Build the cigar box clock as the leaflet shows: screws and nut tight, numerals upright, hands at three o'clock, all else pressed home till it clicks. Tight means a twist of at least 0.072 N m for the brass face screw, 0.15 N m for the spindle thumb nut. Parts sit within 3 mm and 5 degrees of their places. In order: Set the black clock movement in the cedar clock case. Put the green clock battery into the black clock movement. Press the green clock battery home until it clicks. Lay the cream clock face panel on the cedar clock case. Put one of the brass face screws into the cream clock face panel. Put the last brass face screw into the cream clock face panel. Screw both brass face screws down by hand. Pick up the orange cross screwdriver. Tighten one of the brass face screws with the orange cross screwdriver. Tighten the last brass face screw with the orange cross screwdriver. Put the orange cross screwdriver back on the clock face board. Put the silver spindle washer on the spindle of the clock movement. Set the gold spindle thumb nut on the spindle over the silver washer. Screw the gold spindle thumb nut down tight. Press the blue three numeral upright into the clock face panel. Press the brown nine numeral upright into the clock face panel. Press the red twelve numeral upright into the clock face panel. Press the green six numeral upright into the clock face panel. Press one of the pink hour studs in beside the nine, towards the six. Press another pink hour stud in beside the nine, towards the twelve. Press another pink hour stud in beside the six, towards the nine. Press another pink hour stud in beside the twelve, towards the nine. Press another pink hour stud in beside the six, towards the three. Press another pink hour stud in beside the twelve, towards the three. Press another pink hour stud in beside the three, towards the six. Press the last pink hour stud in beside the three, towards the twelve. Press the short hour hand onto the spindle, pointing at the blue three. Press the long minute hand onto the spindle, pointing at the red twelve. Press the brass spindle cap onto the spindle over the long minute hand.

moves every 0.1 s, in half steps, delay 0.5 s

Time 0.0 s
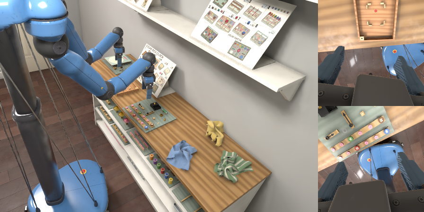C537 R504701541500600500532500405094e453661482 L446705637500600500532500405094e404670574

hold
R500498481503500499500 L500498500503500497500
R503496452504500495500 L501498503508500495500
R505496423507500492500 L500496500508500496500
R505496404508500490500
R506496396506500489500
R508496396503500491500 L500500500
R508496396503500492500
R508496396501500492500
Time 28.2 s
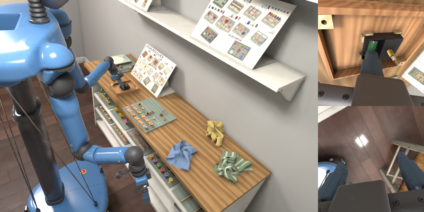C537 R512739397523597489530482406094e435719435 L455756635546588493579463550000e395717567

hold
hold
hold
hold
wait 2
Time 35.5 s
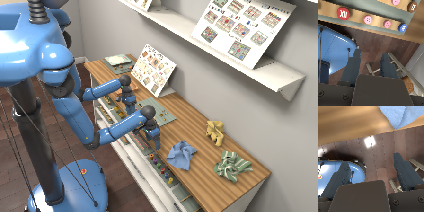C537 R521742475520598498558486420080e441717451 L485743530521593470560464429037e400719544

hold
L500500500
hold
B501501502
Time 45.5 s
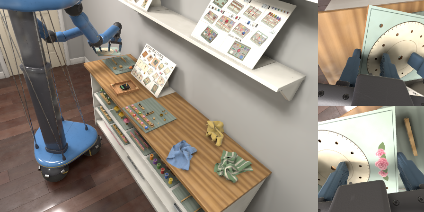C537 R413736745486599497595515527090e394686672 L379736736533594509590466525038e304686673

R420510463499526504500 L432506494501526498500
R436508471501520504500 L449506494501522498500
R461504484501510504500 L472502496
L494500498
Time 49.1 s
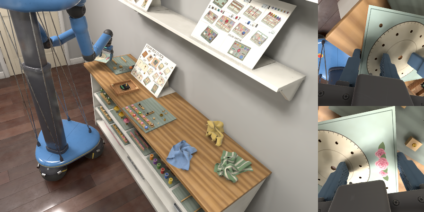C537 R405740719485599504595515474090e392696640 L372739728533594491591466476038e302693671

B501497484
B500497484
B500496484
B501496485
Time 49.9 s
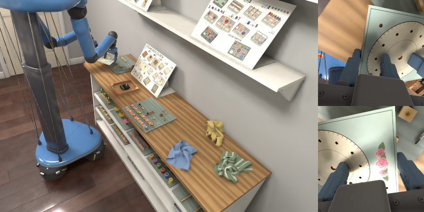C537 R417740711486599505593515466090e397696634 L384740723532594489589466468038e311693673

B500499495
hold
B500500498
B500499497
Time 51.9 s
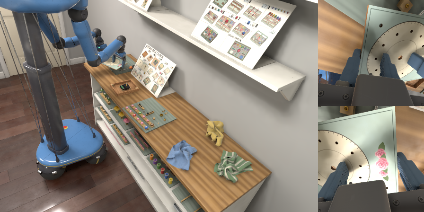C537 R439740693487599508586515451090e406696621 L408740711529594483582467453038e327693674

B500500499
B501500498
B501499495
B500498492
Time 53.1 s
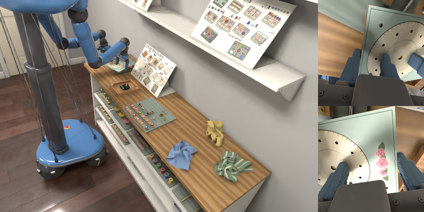C537 R446740685487599508582515445090e408696615 L417740705528594481578466448038e333693674

B500497486
B501497487
B501497489
B500498491
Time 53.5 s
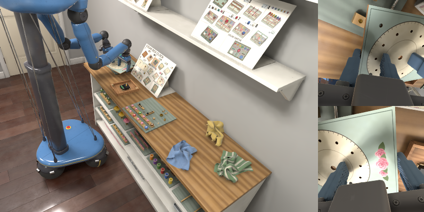C537 R451740679488599509579515441090e410696611 L423740700527594480576466444038e338693673

B500499494
B500499496
hold
B500500498
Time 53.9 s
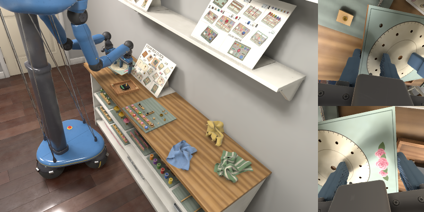C537 R455740673488599510577515438090e411696608 L428739696526594479573466441038e342693673

B500499496
B500498493
B501498491
B501498489
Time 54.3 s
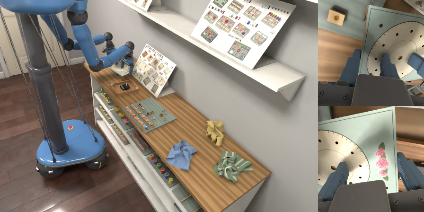C537 R457740671488599510576515436090e412696606 L430740694526594478572466440038e343693672

B500497487
B500496485
B501496484
B501496484
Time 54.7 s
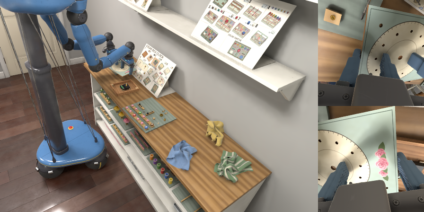C537 R458740669489599510575515435090e412696605 L432740692525594478571466439038e345693672

B500496484
B500497484
B501497485
B501497486
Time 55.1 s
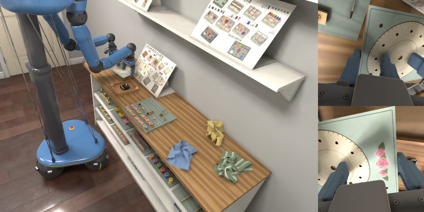C537 R462740663489599510572515432090e413696601 L436740688524594477569466436038e349693671

B500497487
B500497489
B500498492
B500499494
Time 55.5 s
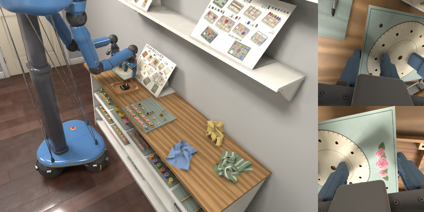C537 R466740656489599511568515428090e414696596 L442740681523594476565466432038e354693670

hold
B501499499
B501499498
B500499495
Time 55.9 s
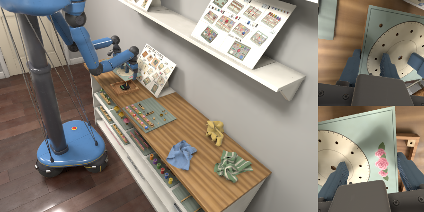C537 R469740651490599511566515426090e415696593 L445740677522594475563466430038e357693669

B500499493
B500498490
B500497488
B500496487
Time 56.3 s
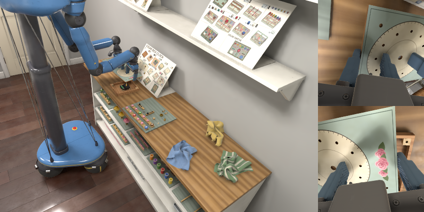C537 R469740650490599512565515426090e415696593 L446739676522594475562466429038e358693668

B501496486
B501497484
B501497483
B500496484
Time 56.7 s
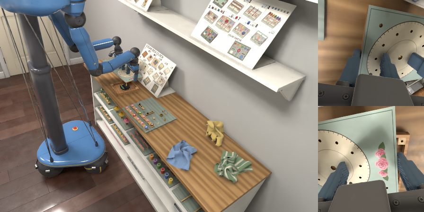C537 R471740646490599512563515424090e415696590 L449740673521594474560466428038e360693667

B500496485
B500497485
B501497486
B501497488
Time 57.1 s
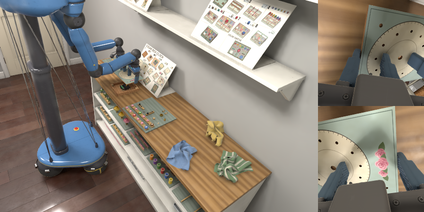C537 R475740638491599512559515421090e416696586 L454740667520594473556466425038e364693666

B500497490
B500498492
B500499494
hold
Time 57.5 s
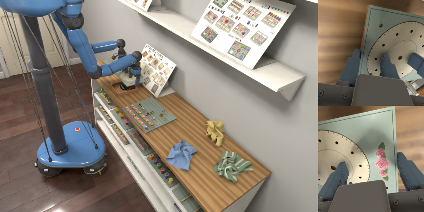C537 R477740631491599513555515418090e416696581 L457739660519594472553466422038e368693664

B500500499
B501499498
B501499495
B500498492
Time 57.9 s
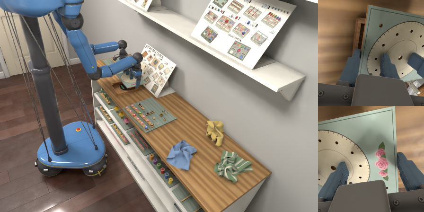C537 R478740628492599513553515417090e416696579 L460740657518594472551466421038e370693662

B500498490
B500497488
B500497486
B500496485
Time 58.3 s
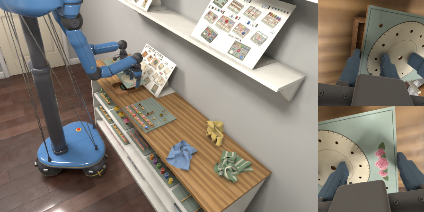C537 R479740626492599513552515416090e416696578 L460739656518594471550466420038e371693662

B501496484
B501496484
B501497484
B500497484
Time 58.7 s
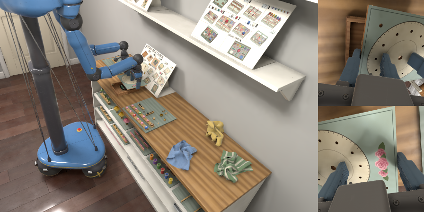C537 R480740620492599513549515414090e416696575 L463739651517594471547466418038e374693660

B500496485
B501496487
B501497489
B500498490
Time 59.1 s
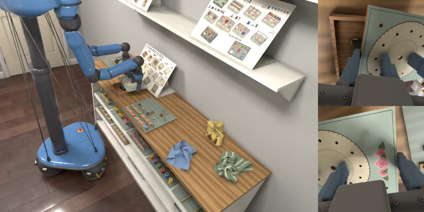C537 R482740613493599514545515412090e415696570 L466740644515594470543466416038e378693658

B500499493
B500499496
B500500498
B500500497
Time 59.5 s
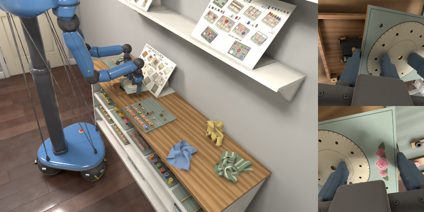C537 R483740606494599514541515410090e415696567 L469739638514594470540466415038e381693655

B500499494
B500497491
B501497488
B501497486
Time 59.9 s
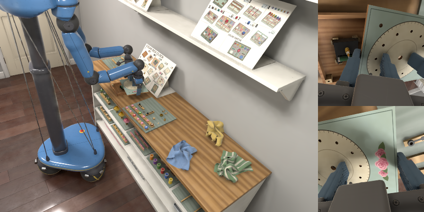C537 R484740603494599514540515410090e415696565 L470740636514594469538466414038e382693655

B501496486
B500496487
B500498489
B500499492
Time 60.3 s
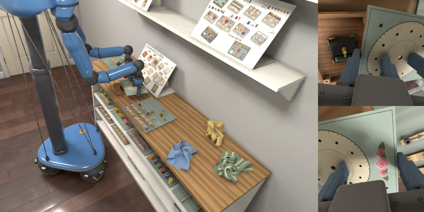C537 R484740599494599514537515409090e414696563 L471739632513594469536466413038e384693653

hold
hold
hold
hold
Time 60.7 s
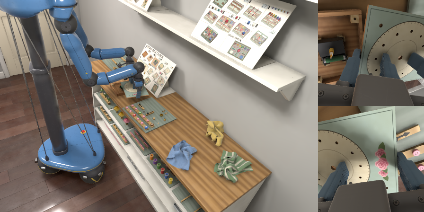C537 R485740593495599514534515407090e414696559 L473740626511594469533467412038e387693650

hold
R481500510502514501500 L500500506498514499500
R465502519502528501500 L500500517496528499500
R457502525500534500500 L500500523496534499500
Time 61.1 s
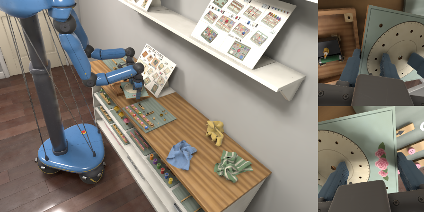C537 R485740592495599514533515407090e413696559 L473740625511594468532466411038e388693650

R456502527501536498500 L498502523496536499500
R456502529503536499500 L499502521496538499500
R456502529502536501500 L500502519498538499500
R457502529502534501500 L498502516498536499500
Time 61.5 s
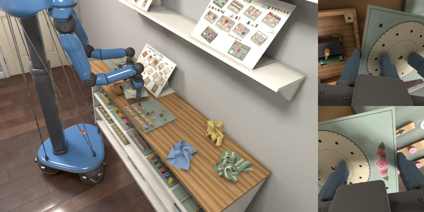C537 R482740593496599515523515404090e410697558 L473740627508594467523466409038e389693651

R459502530504534501500 L499502515498536499500
R459502532504536499500 L497502514500536500500
R458502534503536499500 L496502511500536500500
R457502536503536499500 L496502511498536499500
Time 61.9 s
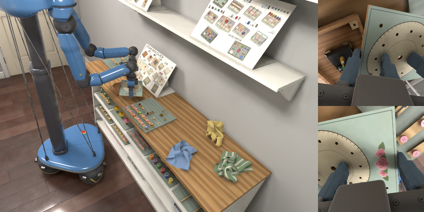C537 R473741598501599514499514401090e401699556 L473740633500594465500465406038e394690653

R461500537504536499500 L495502509497536501500
R461500537504536499500 L493504508497536501500
R461502537503536499500 L494504506500538500500
R462502540503536499500 L492504505500538500500
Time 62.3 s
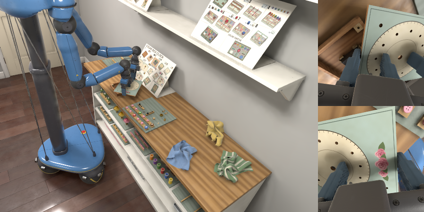C537 R464742603505599513473514405090e394699553 L473741637491594467474465410038e399688654

R464500540503536499500 L490502503497536501500
R464500540502536501500 L487504502497536501500
R466500541503536499500 L487504502499536502500
R470500542503534499500 L487502502499534502500
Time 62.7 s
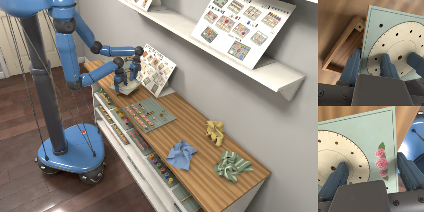C537 R453743611509599511445515418090e390699550 L473742640481594471448465422038e404685654

R474500537504530499500 L487502502499530502500
R485500524504518499500 L488502498499520502500
L492502497
hold
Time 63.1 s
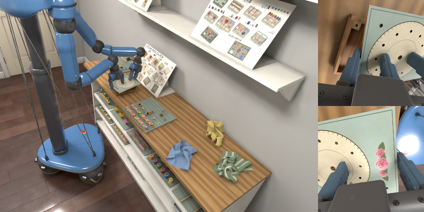C537 R446743617511599508427514433090e390699551 L472743641475594476431465437038e407683654

hold
R514498520501500498500 L503502514
R523500536500500500500 L513506530
R527508542 L517512536497500503500
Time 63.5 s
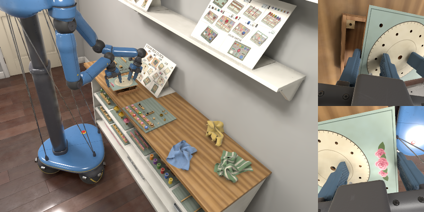C537 R440744623513599507416515447090e391699552 L470743642471594481420465450038e408683653

R526516539500500500500 L516520533
R518522526 L508526520
R509528512 L498532506
R505526504 L494530498
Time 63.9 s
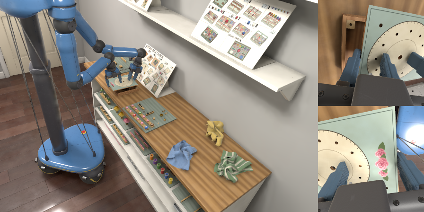C537 R442744625513599507416514447090e394699555 L472743644471594481420466450038e410681654

R504518501 L493522495
R503510503
L494506498
hold
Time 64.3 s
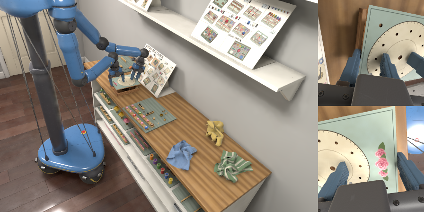C537 R446749631511599506416513447090e397699560 L475748650470593480421464451038e414677657

hold
hold
L492502497499500504500
R505500504
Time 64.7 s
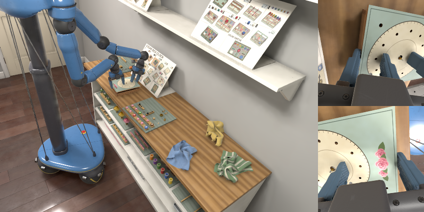C537 R445752631512599506416513447090e396699560 L475752650471594480421465451038e415676657

R505502504 L494506498
R505504504 L495508496
R505504504 L495508496
R503504503 L494506498
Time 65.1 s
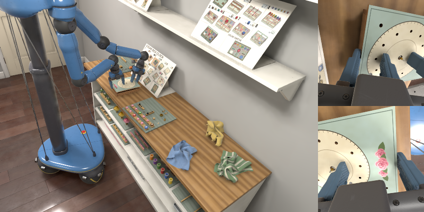C537 R445753631511599506416513447090e396699560 L475752650470593480421464451038e416676657

L492504497
hold
R505498504
hold
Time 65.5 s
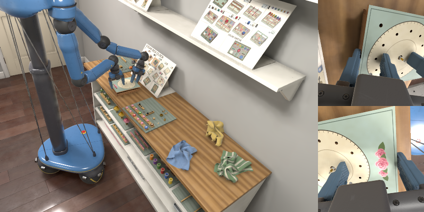C537 R445754631511599506416513447090e396699560 L475754650470593480421464451038e417675657

L494502498
R505504504 L494508498
R505508504 L494512498501502503500
R505510504503502499500 L494514498
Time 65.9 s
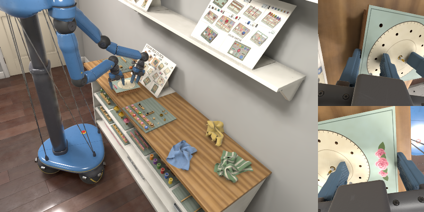C537 R445754631511599506416513447090e396699560 L475754650470593480421464451038e417675657

R505510504 L496512499
R499506502 L500508500
R494498498 L503502503
R489498494 L508498507
R489498494 L510498508
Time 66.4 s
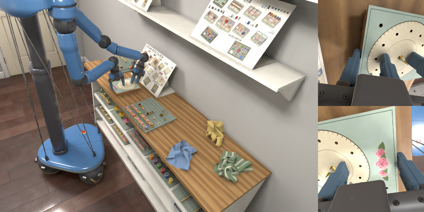C537 R445757631511599507416513448090e396699560 L475757650469593481421464451038e418674657

R493498495 L508498503
L502498501
hold
R499500502
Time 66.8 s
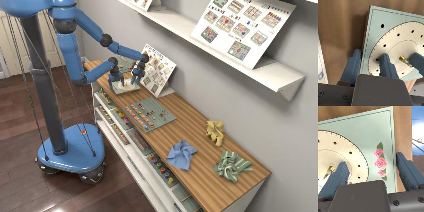C537 R444757631512599507416514448088e395699558 L476757651469593481421463451037e422670657

R499496502 L500496500
R500480500 L500478500
R501462498 L497462503500496500485
R501454492 L482468521503486497500
R503458480497500501500 L463482542508476496500
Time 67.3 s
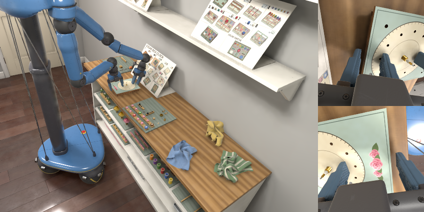C537 R443757630512599507416514448088e395699558 L477757651469593481421463451037e423668658

R513472447496500501500 L449492558510470495500
R524488417496500501500 L445498565510466495500
R529496402495500502500 L442502566510464495500
R532496401493500502500 L444502567512466496500
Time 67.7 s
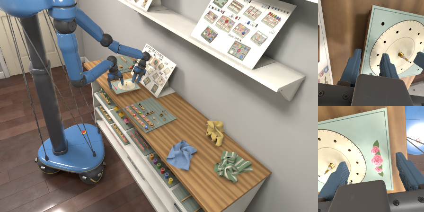C537 R444750630512599508416514448088e395699557 L476751653471594480423465447036e416676658

R535496402 L446502568512466496500
R539496404495502502500 L446502568510466495500
R539496404495502502500 L444502567510466495500
R539496404495500502500 L444502567512464496500
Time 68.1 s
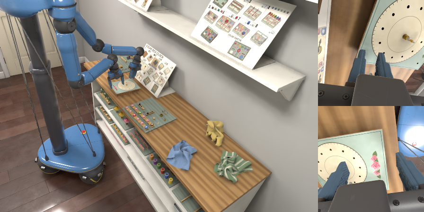C537 R447746617511599505416512448088e391699551 L466750665478596481435471429022e398688662

R537494403495500502500 L446500566512464496500
R534494402495500502500 L447500564510466495500
R528496399495500502500 L447500564510466497500
R522496399 L447500564511466498500
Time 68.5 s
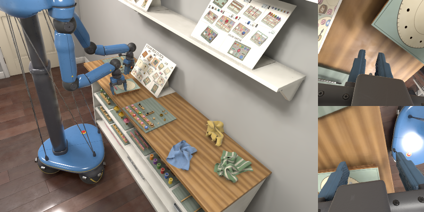C537 R455745595509600502415509448088e386699548 L454750680487598484456480413022e384694663

R513494398497500503500 L447500564512466496500
R506494396 L448502562510466495500
R506496396497500503500 L455506554510468497500
R510496397499500504500 L465510543509474499500
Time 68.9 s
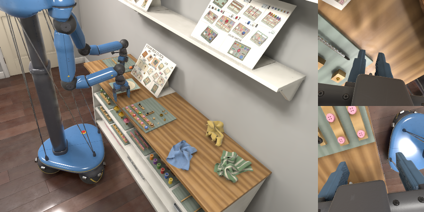C537 R464743571506600500415505447088e384699549 L440750696495599490484490402022e373697663

R518494398499500504500 L481508523504486499500
R524496398499500504500 L495502507
R526496399 L502498501502498501500
R525496403499500502500
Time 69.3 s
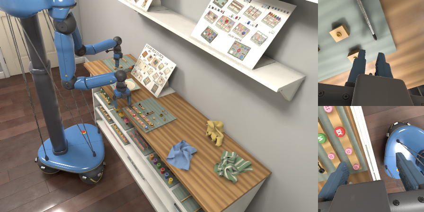C537 R465742551504600499415503447088e385699551 L430751709499600497507497400022e366698662

R522496416501500503500
R518496434
R509496463
R502498488497500501500
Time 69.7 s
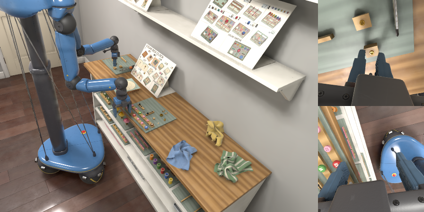C537 R469741529502600500415501447088e395699550 L426752713500600499516499401022e365698662

hold
hold
L498512499
L499524497500502500500
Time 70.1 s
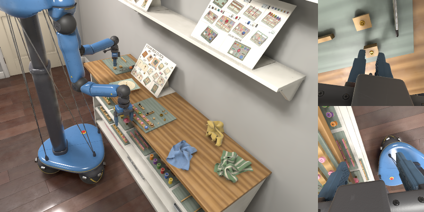C537 R474741512501600501415501447088e403698546 L427752713500600500517500401022e365698662

L499524497
L498516499
L498510499
hold
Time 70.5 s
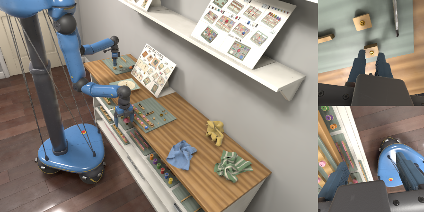C537 R474740512500600500415500447088e403698546 L427752713500600500517500401022e365698662

hold
L500500500500500500478
hold
hold
